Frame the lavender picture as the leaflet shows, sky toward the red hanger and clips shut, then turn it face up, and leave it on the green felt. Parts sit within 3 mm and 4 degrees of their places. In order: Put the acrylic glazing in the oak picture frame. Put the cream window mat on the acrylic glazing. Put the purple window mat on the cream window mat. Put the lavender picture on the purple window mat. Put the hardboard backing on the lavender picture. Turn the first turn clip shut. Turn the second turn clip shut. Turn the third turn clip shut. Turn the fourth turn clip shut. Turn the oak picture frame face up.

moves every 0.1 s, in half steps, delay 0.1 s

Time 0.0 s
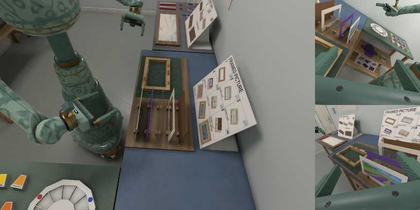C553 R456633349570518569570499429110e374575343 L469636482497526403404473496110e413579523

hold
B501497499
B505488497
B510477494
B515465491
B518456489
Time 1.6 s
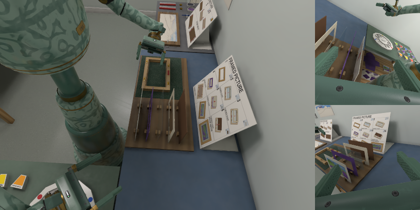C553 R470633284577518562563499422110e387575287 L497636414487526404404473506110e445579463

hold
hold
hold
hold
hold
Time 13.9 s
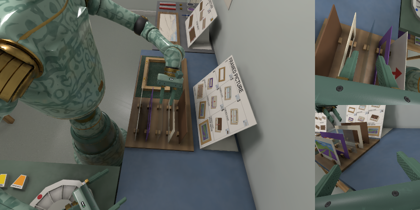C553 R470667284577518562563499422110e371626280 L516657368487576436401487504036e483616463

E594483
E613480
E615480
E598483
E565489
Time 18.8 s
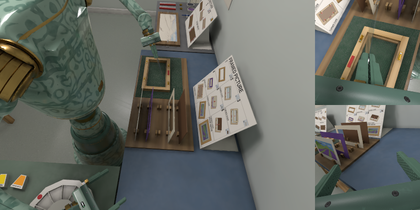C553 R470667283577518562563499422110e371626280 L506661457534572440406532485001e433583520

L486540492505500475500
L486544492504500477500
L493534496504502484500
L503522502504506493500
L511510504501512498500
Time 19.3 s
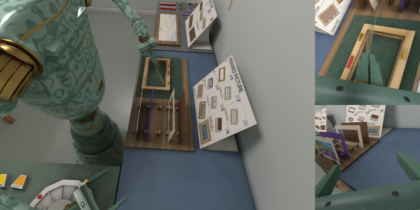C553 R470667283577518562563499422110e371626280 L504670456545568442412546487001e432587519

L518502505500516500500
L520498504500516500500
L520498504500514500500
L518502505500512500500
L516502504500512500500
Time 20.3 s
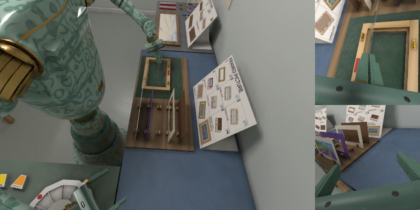C553 R470667283577518562563499422110e371626280 L511672458533568434412547505010e436595516

L464520503
L455528503
L455532503
L460534503
L471536502
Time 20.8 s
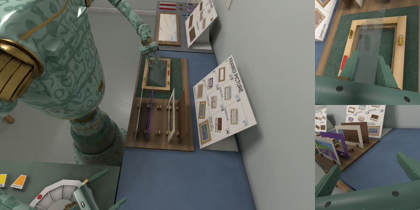C553 R470667283577518562563499422110e371626280 L502678458533568434412547505035e432595517

L481534501
L491528500
L496522500
L491512500
L484504500
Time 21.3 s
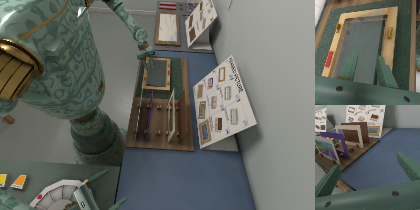C553 R470667283577518562563499422110e371626280 L497686459533568434412547505036e431599516

L478500502
L479498500
L488498500
hold
hold
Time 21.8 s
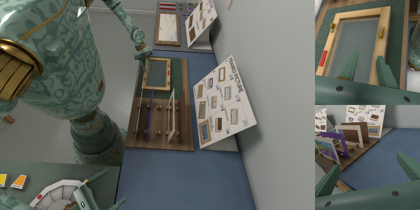C553 R470667283577518562563499422110e371626280 L493687459533568434412547505035e429597517

L497464489499500502500
L497432476500500504500
L509430450500500509500
L525440427499500513500
L534446418500500516500
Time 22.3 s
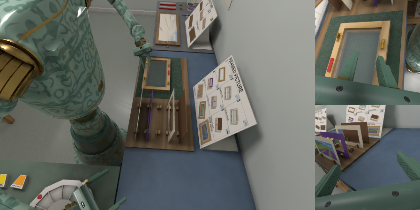C553 R470667283577518562563499422110e371626280 L493676453530569434410544505035e431590519

L537448417502500517500
L537450417501500519500
L537454417499500518500
L537460413500500516500
L537466408502500517500
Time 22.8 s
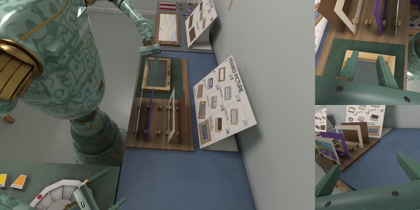C553 R470667283577518562563499422110e371626280 L502662431519573434405529505035e442599514

L538474407501498519500
L539480405499498518500
L539490405499500518500
L539496405502500517500
L540500403502500517500
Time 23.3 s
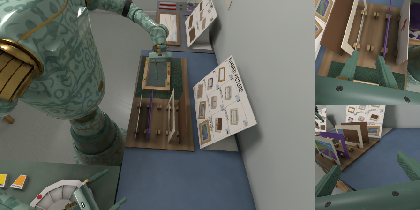C553 R470667283577518562563499422110e371626280 L513656406506576435401513505035e463611497

L541500406499500518500
L538502407499500518500
L539502405502500517500
L539502405502498517500
L536502410500498516500
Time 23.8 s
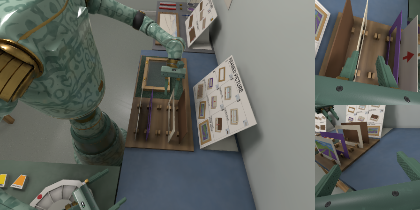C553 R470667284577518562563499422110e371626280 L523657380492576436400495506035e482614471

L523502446500500509500
L508500482
hold
hold
hold
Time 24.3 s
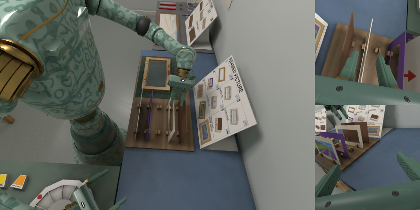C553 R470667284577518562563499422110e371626280 L528657367486576436401487506035e487612456

hold
L496536503500498500500
L493570505
L492570502
L493552501
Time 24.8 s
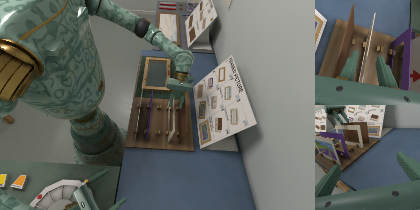C553 R470667283577518562563499422110e371626280 L528665367487576436401487505035e486616455

L495528502
L497508501
hold
L500500500
L500500500500500500465
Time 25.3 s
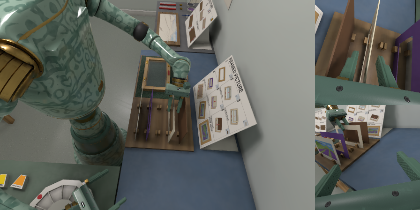C553 R470667283577518562563499422110e371626280 L527672368487576436401487505035e484619454

hold
hold
hold
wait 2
L506458501
L512420507
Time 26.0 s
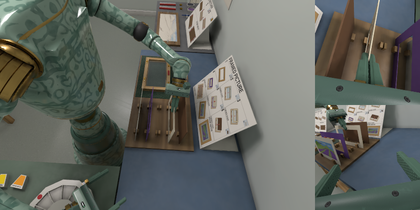C553 R470667283577518562563499422110e371626280 L527672368487576436401487505001e484619454

L514418533
L511438563e499476555
L508464589e485486567
L506486604
L505496610
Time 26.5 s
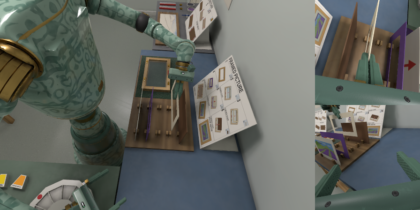C553 R470667283577518562563499422110e371625280 L530655382487576436401487504001e484611470

L505498610
L503498609
L503498609
L501498610500500500500
L499500609501498498500
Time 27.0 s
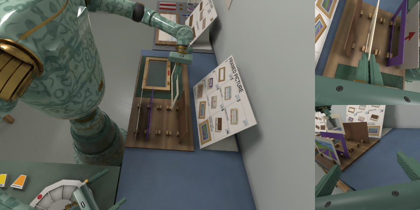C553 R470667283577518562563499422110e371625280 L531655409487576436401487505001e478607484

L487502605501496494500
L473506602501494487500
L456512592501490478500
L443516583502488471500
L433518575502486467500
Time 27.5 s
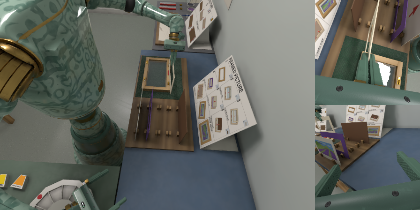C553 R470667283577518562563499422110e371625280 L526656437499577436400498499001e462603502

L429518570501486466500
L426516567501484466500
L435512560501486469500
L461508538502492480500
L488504514
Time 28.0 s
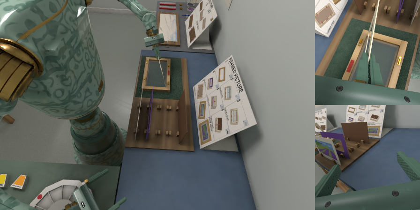C553 R470667284577518562563499422110e371625280 L507661455531573439405528486001e434586519

hold
L502500501500500500500
hold
hold
L492520498503500486500
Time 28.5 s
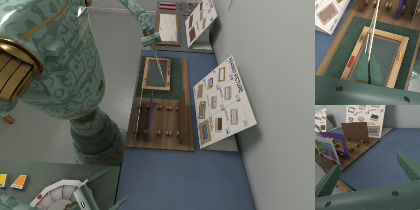C553 R470667283577518562563499422110e371625280 L506661457534572440406531485001e433584519

L485540494506500473500
L485542494505500475500
L490534497503502483500
L503522502502506492500
L514508503501512498500
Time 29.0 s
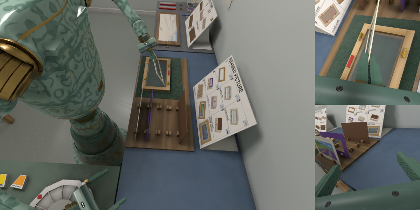C553 R470667283577518562563499422110e371625280 L503669456545568442413547487001e432587519

L519500506500516500500
L519500506500516500500
L518500505500514500500
L518500505500512500500
L518502505500512500500
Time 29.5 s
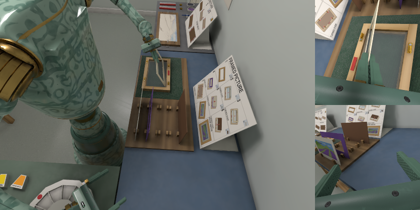C553 R470667283577518562563499422110e371625280 L508671457538567437412548498001e433592518

L516502504500510500500
L508502502500506500500
L500500500500502500535
L488506500
L476512503
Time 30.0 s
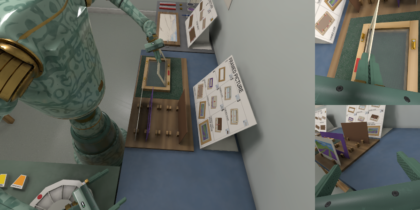C553 R470667283577518562563499422110e371625280 L511671458533567434412548505009e435596516

L461522504
L453528502
L454534500
L460536503
L471536502
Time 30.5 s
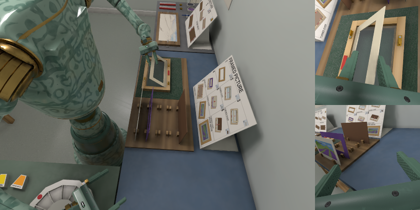C553 R470667283577518562563499422110e371625280 L501677459533567434412548504036e431595517

L483534502
L491530500
L496522500
L491512500
L483504502
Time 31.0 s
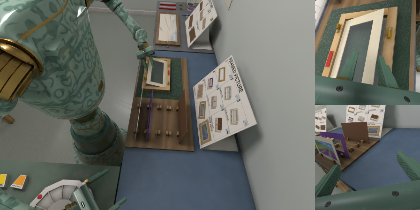C553 R470667283577518562563499422110e371625280 L497686459533567434412548504036e430600516

L478500502
L479498500
L487500499
L496500500
hold
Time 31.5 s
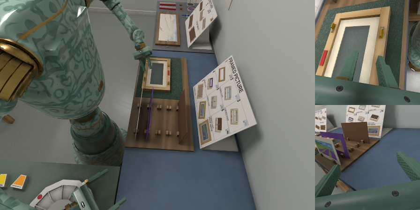C553 R470667283577518562563499422110e371625280 L492687459533567434412548504036e428598517

hold
L494464490501500503500
L490430472502500505500
L496424445501502510500
L505436421498502515500
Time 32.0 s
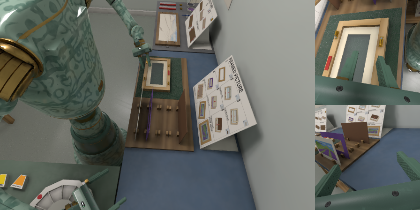C553 R470667284577518562563499422110e371625280 L491677455531569434411545505036e429591519

L511442410499500518500
L512446408501500519500
L513448407501500519500
L512454404501498519500
L511462401501498519500
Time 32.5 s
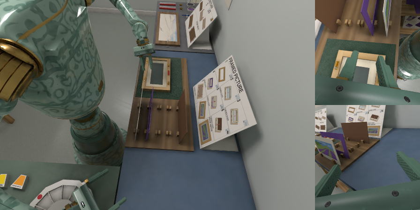C553 R470667283577518562563499422110e371625280 L494662431519573434405530506036e436594517

L513468398502500522500
L513480398502500522500
L511488394500500521500
L512494392500500521500
L512500392500500521500
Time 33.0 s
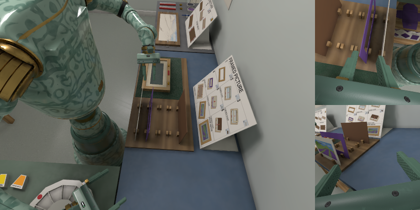C553 R470667283577518562563499422110e371625280 L497656403505576435401511506036e454612502

L512502392502500522500
L511504394502500522500
L511502394500500521500
L511502401499500518500
L506500439500500512500
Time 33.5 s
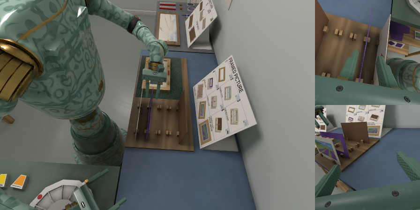C553 R470667283577518562563499422110e371625280 L500657374489576436401490506036e473622476

hold
L499500502
hold
L499506502
L496534503498498499500
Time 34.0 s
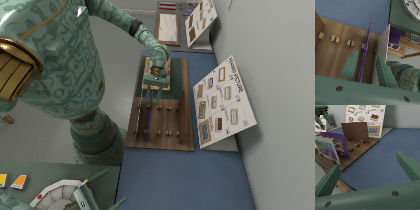C553 R470667284577518562563499422110e371625280 L500658369486576436401487506036e476623468

L494564503
L493568505
L494550503
L497528501501498498500
L500510500
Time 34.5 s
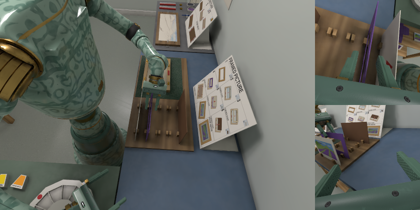C553 R470667283577518562563499422110e371625280 L499671369487575436401487505036e471628468

hold
hold
L499498502500500500464
hold
hold
L500500500
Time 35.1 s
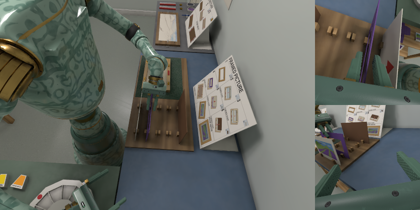C553 R470667283577518562563499422110e371625280 L499672369488576436401488505006e471628468

hold
hold
L507460499
L511424504
L515420531
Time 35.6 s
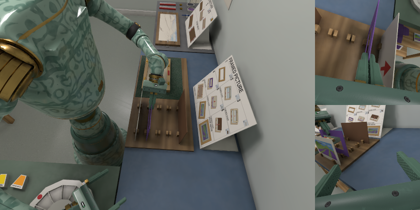C553 R470667283577518562563499422110e371625280 L500666369487576436401487505001e472627468

L512438561500500500500
L509464587e481476567
L506486600
L503496607
L503498607
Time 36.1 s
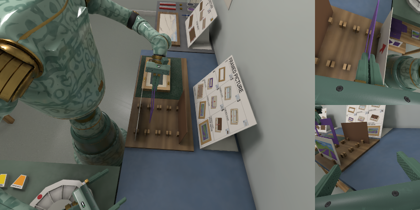C553 R470667283577518562563499422110e371626280 L503655389488576436401488505001e471619483

L504498608
L504498608
L503498609
L504498608501500498500
L505502606499498493500
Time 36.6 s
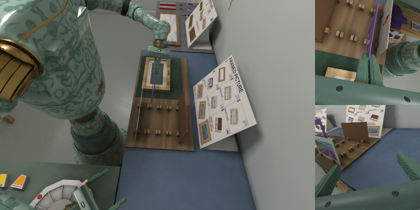C553 R470667283577518562563499422110e371626280 L504655418488576436401488505001e459609501

L505506603501494487500
L502512595501490478500
L504516584503486470500
L503518573502484467500
L504518566503484465500
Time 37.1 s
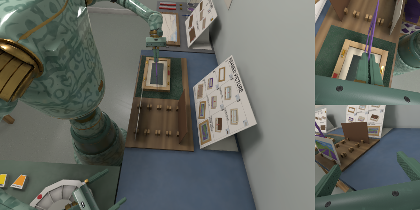C553 R470667283577518562563499422110e371626280 L505658444509577436400508496001e443597514

L504518564503484465500
L502514558501486469500
L502508538500490479500
L501504514
hold
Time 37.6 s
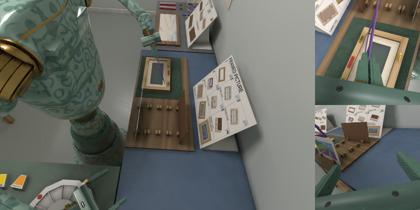C553 R470667283577518562563499422110e371626280 L506661457535572440407532484001e432584519

L500500500
L497502501501500498500
L491520500503502486500
L484538496506502476500
L484542496505502478500
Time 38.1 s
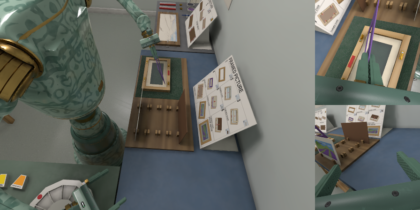C553 R470667283577518562563499422110e371626280 L505664457539570441409538486001e432584519

L492534498503502486500
L505520503501506494500
L515506506499512497500
L519500506500516500500
L519500506500516500500
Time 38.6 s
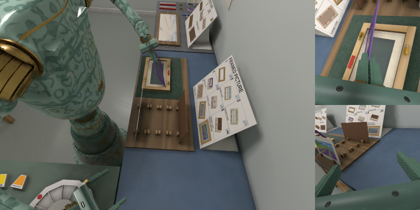C553 R470667283577518562563499422110e371626280 L505670457541567439412547492001e431590519

L520500504500514500500
L519500503500512500500
L516500504500512500500
L513500505500510500500
L508500502500506500500
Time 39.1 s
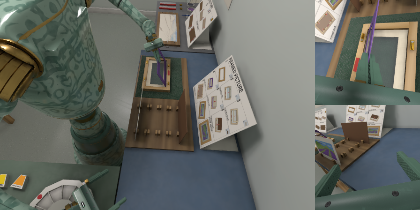C553 R470667283577518562563499422110e371626280 L510671459533567434412547504001e434596517

L502502501500502500535
L488508500
L474514502
L460520503
L452528503
